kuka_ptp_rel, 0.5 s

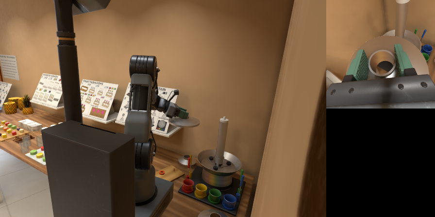R joints -21 14 118 -81 69 -52, 512 -13 394, 48 -80 -35, -86 -52 1, 51. Torso joints 580. Base. Camera -481 -359 727, 86 42 -28, 44 -90 4

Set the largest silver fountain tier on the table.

PTP_REL {A1 -17.27, A2 3.69, A3 -2.53, A4 11.06, A5 7.47, A6 0.35}
GRIP(40.6)
